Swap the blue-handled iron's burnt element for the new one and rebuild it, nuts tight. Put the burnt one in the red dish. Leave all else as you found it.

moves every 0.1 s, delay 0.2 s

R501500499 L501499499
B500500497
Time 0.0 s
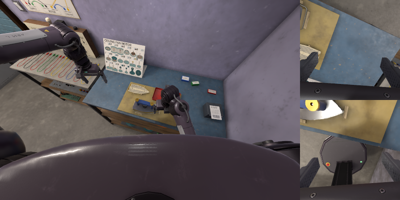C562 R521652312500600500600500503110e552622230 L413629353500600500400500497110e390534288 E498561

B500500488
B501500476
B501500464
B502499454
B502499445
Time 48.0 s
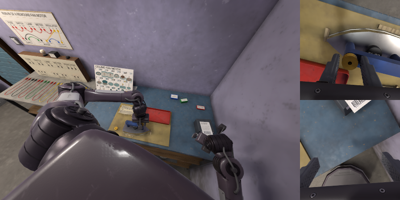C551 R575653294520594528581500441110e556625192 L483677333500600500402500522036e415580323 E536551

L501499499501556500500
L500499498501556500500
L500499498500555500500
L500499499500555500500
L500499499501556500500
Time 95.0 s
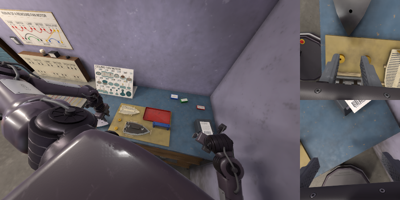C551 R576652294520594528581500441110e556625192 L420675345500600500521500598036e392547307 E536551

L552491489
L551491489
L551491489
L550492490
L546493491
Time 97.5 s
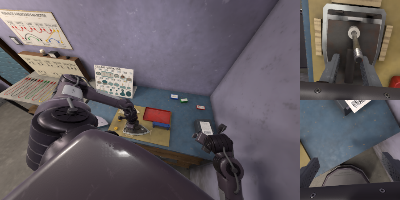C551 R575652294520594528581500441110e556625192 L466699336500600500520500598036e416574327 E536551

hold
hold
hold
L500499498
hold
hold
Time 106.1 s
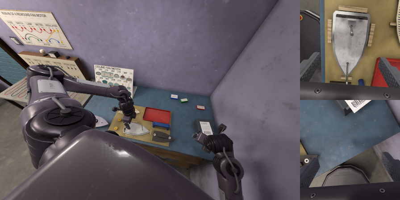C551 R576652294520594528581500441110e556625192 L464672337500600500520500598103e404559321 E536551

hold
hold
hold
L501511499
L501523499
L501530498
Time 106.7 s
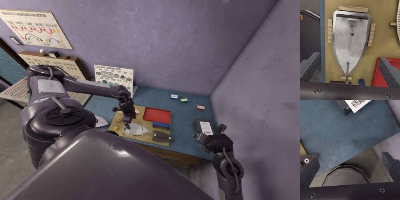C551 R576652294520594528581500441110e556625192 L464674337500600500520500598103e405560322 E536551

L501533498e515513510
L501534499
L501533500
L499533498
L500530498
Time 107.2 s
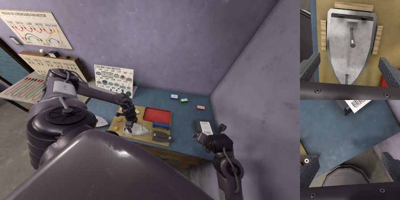C551 R576652294520594528581500441110e556625192 L464692337500600500520500598103e412568326 E536551

L500523498
L500515499
L500507499
hold
hold
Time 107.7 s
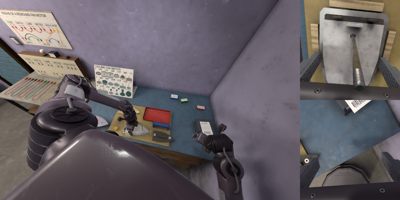C551 R575652294520594528581500441110e556625192 L464703337500600500520500598103e417575327 E536551

L500499499500500500495
hold
hold
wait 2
L500499499500500500495
hold
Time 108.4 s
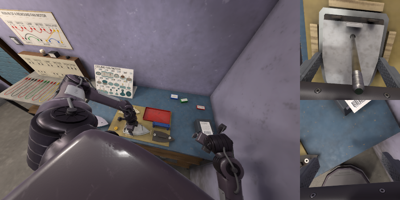C551 R576652294520594528581500441110e556625192 L464703337500600500520500598098e417575327 E536551

L500499499500500500495
hold
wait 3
L501490498
L501481498
L500475499
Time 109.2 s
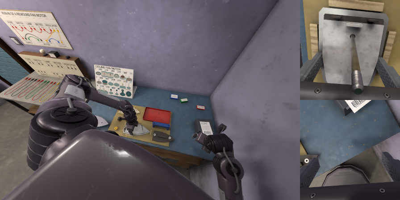C551 R575652294520594528581500441110e556625192 L464703337500600500520500598093e417574327 E536551

L500473499
L500472499
L500472499
L500473499
L501473499
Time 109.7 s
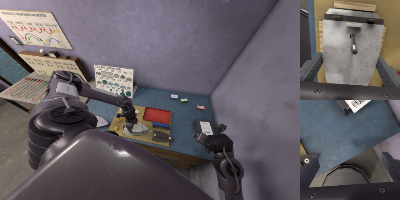C551 R576652294520594528581500441110e556625192 L464689337500600500520500598093e410567325 E536551

L500473498
L500473498
L500477498
L501482499
L500490499
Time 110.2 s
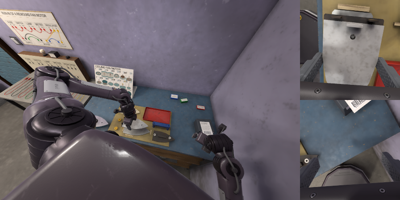C551 R576652294520594528581500441110e556625192 L464675336500600500520500598093e405561322 E536551

hold
hold
hold
hold
L506491502
L514486508
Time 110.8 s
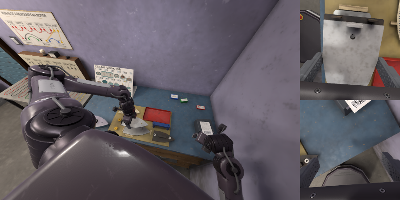C551 R576652294520594528581500441110e556625192 L464672337500600500520500598093e404560322 E536551

L526494518e522507517
L536506526e534514524
L542511531e542518525
L543511531e544517522
L543509530e545516518
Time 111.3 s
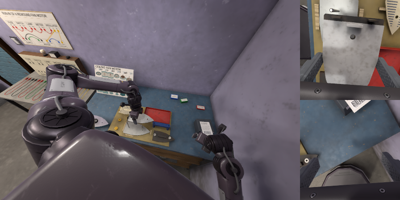C551 R576652294520594528581500441110e556625192 L479672348500600499520501598093e418565331 E536551

L542510529e547514515
L539515528
L537520527
L530530520
L520537514
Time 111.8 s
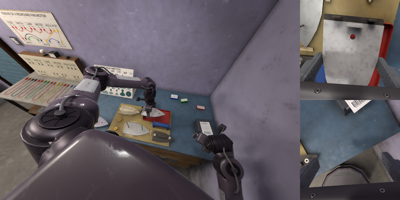C551 R575652294520594528581500441110e556625192 L502680365500600499520501598093e444574338 E536551

L509534507
L503523501
L499511499
hold
L499499499
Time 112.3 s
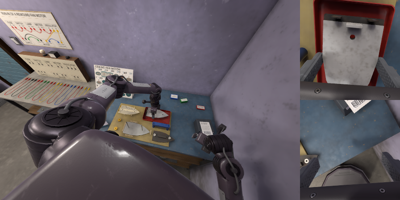C551 R575652294520594528581500441110e556625191 L507695369500600500520500598093e457582335 E536551

hold
L500500498
L500506498
L500512498
L500514498
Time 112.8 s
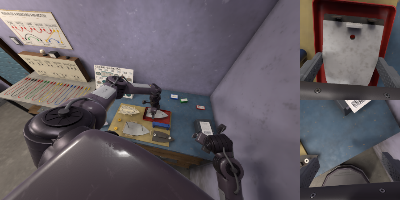C551 R575652294520594528581500441110e556625191 L507697369500600500520500598093e458583335 E536551

L500514498
L500512498
L500508499501500500510
L500504499501500500506
hold
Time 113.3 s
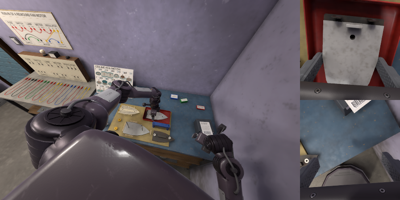C551 R575652294520594528581500441110e556625191 L507705369500600500520500598093e462587332 E536551

hold
hold
hold
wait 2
L500489498
L499480499500500500500
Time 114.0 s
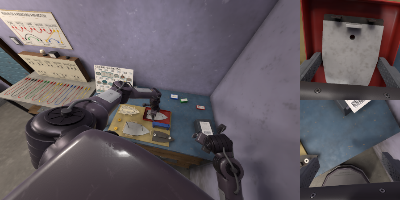C551 R575652294520594528581500441110e556625192 L507705369500600500520500598099e462588332 E536551

L493480502500497500500
L487485503500493500495
L483491506500491500500
L480496507500490500500e491496502
L479499506500489500500
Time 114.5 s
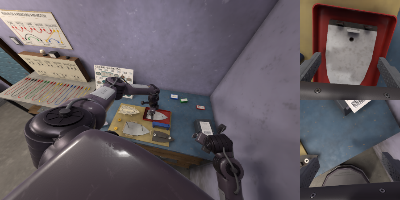C551 R575652294520594528581500441110e556625192 L503697371500600500512500599099e454583335 E536551

L481500507500489500495
L485504504500492500500
L490508502500495500495
L496510500
L500510499500500500495
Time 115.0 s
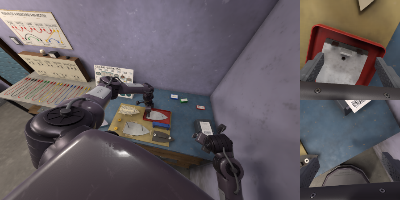C551 R575652294520594528581500441110e556625192 L494698374500600500496500600084e450583335 E536551

L501506499
L500501499501500500495
hold
L499498498500500500495
hold
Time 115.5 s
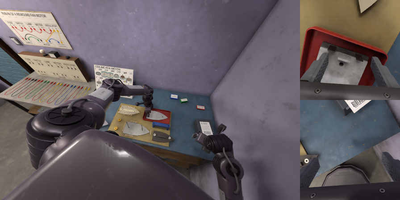C551 R575653294520594528581500441110e556625191 L493702375500600500495500600074e452585334 E536551

L501499498500500500495
hold
L500499499500500500495
hold
L500498498500500500495
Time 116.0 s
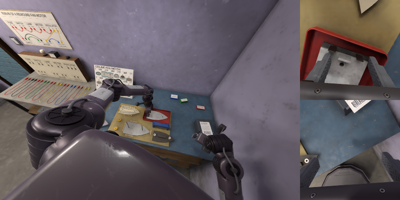C551 R575653294520594528581500441110e556625192 L493702375500600500495500600059e452585334 E536551

hold
L500499499501500500495
L500499499
L500499498500500500495
hold
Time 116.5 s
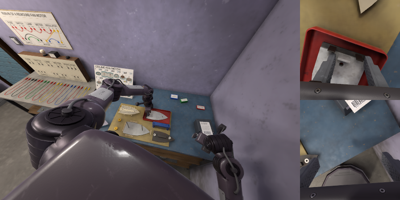C551 R575652294520594528581500441110e556625192 L494702375500600501495499600049e452585334 E536551

L500499498500500500495
hold
hold
hold
L500488498
L497478499500500500540
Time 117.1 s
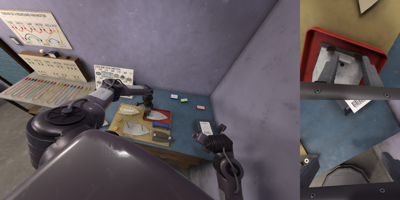C551 R575653294520594528581500441110e556625192 L493702375500600500495500600039e452585334 E536551

L484475502500502500540
L470480503500504500540
L460488505500506500540
L455495506500507500540
L453499506500507500540
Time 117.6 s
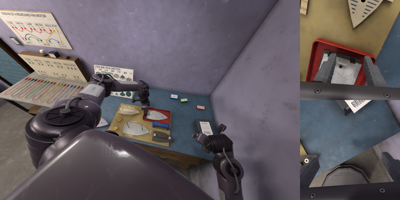C551 R575652294520594528581500441110e556625192 L482693377500600500500500600062e438578335 E536551

L453499506500507500527
L453499506500507500500e483491498
L454499506500507500500
L456499506500506500500
L460500505500506500500
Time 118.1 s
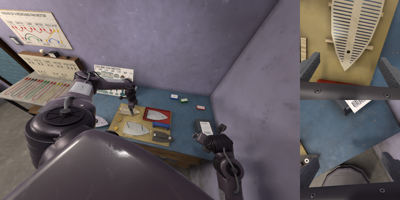C551 R575652294520594528581500441110e556625192 L456692381500600500514500599103e426573333 E536551

L472503503501504500500
L485507501501502500500
L494505500500501501500
hold
hold
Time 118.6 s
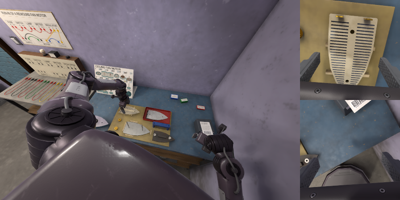C551 R576652294520594528581500441110e556625192 L443695383500600500520500598103e423573331 E536551

hold
L500509498
L500518498
L501519499
L501514499
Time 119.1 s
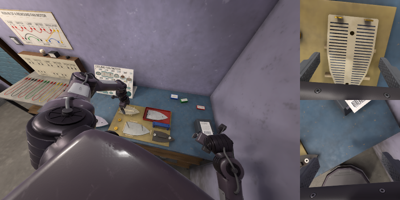C551 R576652294520594528581500441110e556625192 L443699383500600500521500598103e426576332 E536551

L501507498
hold
L499499498500500500495
hold
hold
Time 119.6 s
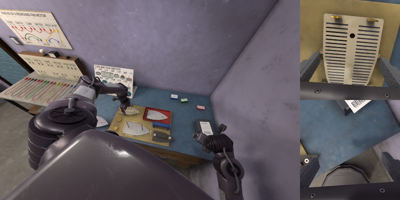C551 R575652294520594528581500441110e556625192 L443703383500600500521500598103e429580331 E536551

hold
L501499499500500500495
hold
L500499498500500500495
hold
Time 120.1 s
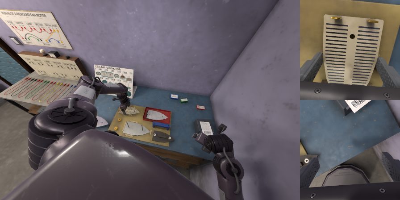C551 R576652294520594528581500441110e556625192 L443703383500600500521500598094e429580332 E536551

hold
hold
L500487498
L500475498
L501462499
L502455495
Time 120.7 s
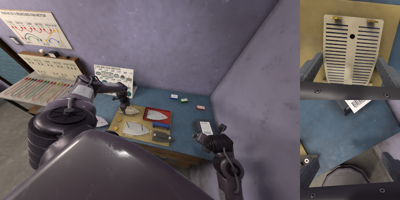C551 R575652294520594528581500441110e556625191 L443698383500600500521500598093e425576331 E536551

L505452489
L508455481
L512462472
L516472463
L519484457
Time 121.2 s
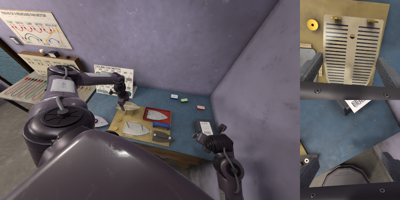C551 R576652294520594528581500441110e556625192 L447675375500600500521500598093e410562326 E536551

L520493454
L521497453
L521499453
L520500454
L518499458
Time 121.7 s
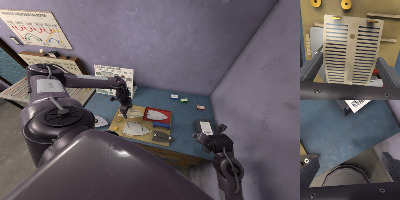C551 R576652294520594528581500441110e556625192 L458670351500600500521500598093e404559321 E536551

L514500468
L509501479e503501503
L505501489e503498504
Le501499502
hold
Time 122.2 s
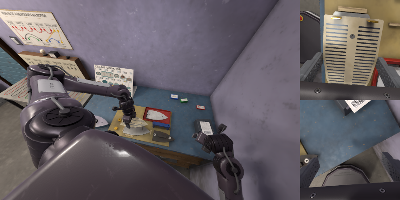C551 R576652294520594528581500441110e556625192 L464671337500600500521500598093e405559322 E536551

hold
L500506499
L500512499
L500513498
L500512499
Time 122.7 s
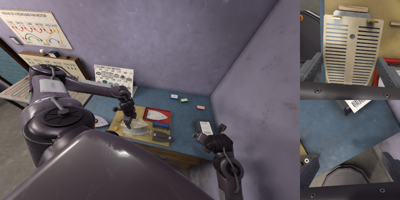C551 R576652294520594528581500441110e556625192 L464674337500600500521501598093e406560323 E536551

L500512499
L500511499
L500506498
hold
hold
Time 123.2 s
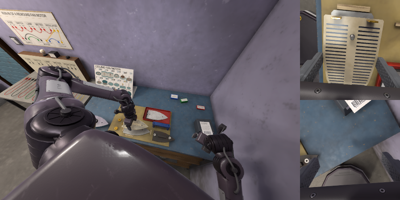C551 R576652294520594528581500441110e556625192 L464680337500600500521500598093e408563324 E536551

hold
L501508499
L501518499
L500524499
L500525499
L500526499
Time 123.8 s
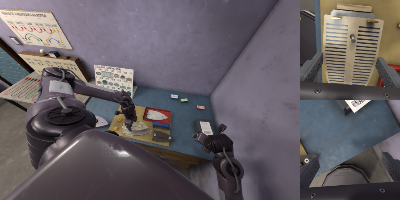C551 R576652294520594528581500441110e556625192 L464686337500600500521500598093e411566326 E536551

L500525498
L500522498
L500517499e511509504
L500513499
L501510500
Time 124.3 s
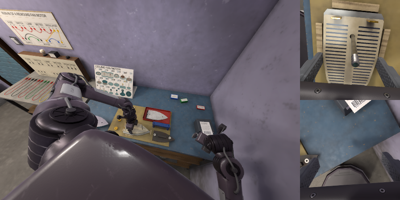C551 R576652294520594528581500441110e556625192 L464700336500600500521501598093e416573327 E536551

L500505498
hold
hold
hold
hold
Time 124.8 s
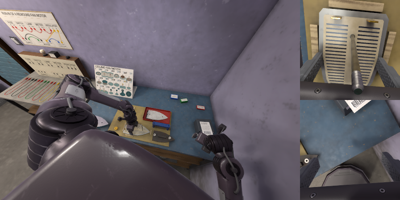C551 R575652294520594528581500441110e556625192 L464704337500600500521500598093e418575328 E536551

L501499499501500500510
hold
L500499498500500500500
hold
hold
hold
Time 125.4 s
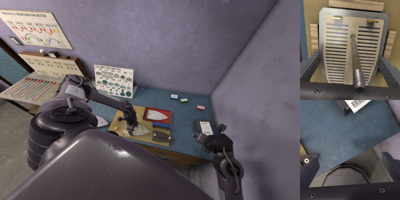C551 R575652294520594528581500441110e556625192 L464704337500600500521500598103e418575328 E536551

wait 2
L500487499
L500473499
L501461500500502500500
L502453501500506500495
L505450506501517501500
L509453510501529503500
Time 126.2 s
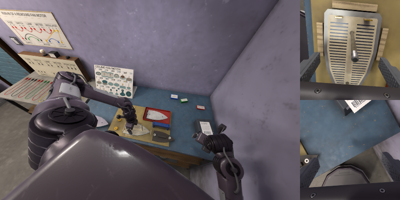C551 R575652294520594528581500441110e556625192 L464691337500600500523500597103e411566326 E536551

L513467515501539503495
L515481518502546503500
L516492519503548503495e517499512
L517497519503549503500
L517498520504549502495
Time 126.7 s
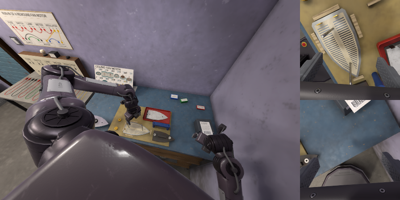C551 R576652294520594528581500441110e556625192 L470673345497600504578499562089e413562328 E536551

L516499518504549501500
L517499518504549500495
L518499518504549499500
L518499519504549498495
L518499518504549498500
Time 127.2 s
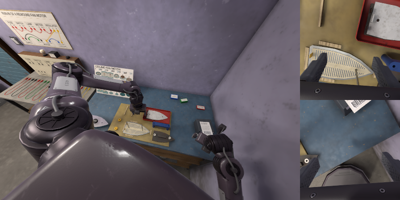C551 R575652294520594528581500441110e556625192 L480673356503599512596500473079e417562331 E536551

L519499517503549497495e509496506
L519498517502549496500e513495508
L518498516502549496495
L517501515502548497500
L514512512501542497495
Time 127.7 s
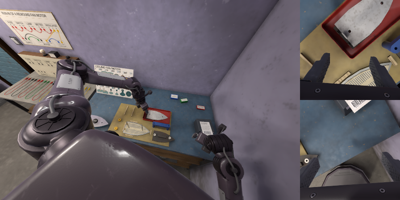C551 R575652294520594528581500441110e556625192 L490672367519598507536499407064e423561334 E536551

L511524509500533497500
L506537504500519498495
L502542501
L500536498501500500495
L499524498
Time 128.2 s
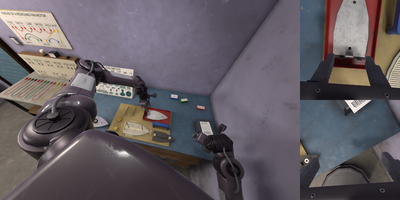C551 R575652294520594528581500441110e556625191 L495685372524597494477500403054e437569338 E536551

L499511498501500500495
hold
L501499499500500500495
hold
L500499498500500500495
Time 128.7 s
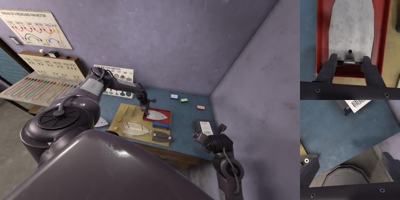C551 R575652294520594528581500441110e556625192 L495695372524597495477500403039e441573338 E536551

hold
L500500498
L500507498
L500515498
L499516498
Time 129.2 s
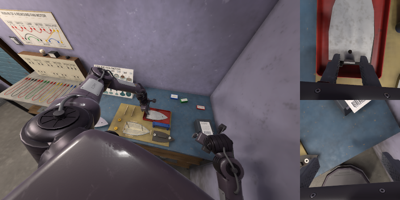C551 R575652294520594528581500441110e556625192 L495695372524597495477500403034e442574337 E536551

L500512499
L500506499
hold
hold
L500498498500500500497
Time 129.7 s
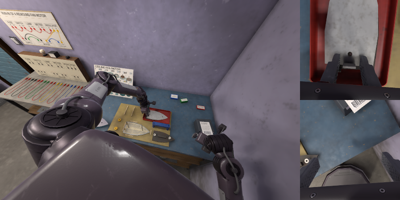C551 R575652294520594528581500441110e556625192 L495702372524597495477500403034e445578337 E536551

hold
L500499499
L500499499500500500497
hold
L500499499500500500497
hold
